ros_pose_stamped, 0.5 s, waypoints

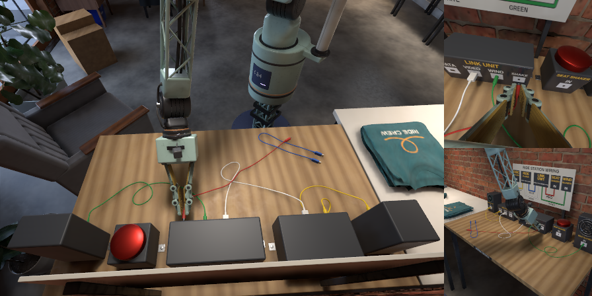R 908 298 76, 46 52 -72, 75 -66 0, 10. Camera 982 574 770, -40 -42 -82, -71 70 -1
pose: {position: {x: 0.9079, y: 0.2978, z: 0.0756}, orientation: {x: -0.844, y: -0.382, z: -0.342, w: 0.155}}
gripper: {position: 0.0102}

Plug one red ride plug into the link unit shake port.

pose: {position: {x: 0.9292, y: 0.3214, z: 0.0754}, orientation: {x: -0.840, y: -0.391, z: -0.339, w: 0.159}}
gripper: {position: 0.0000}
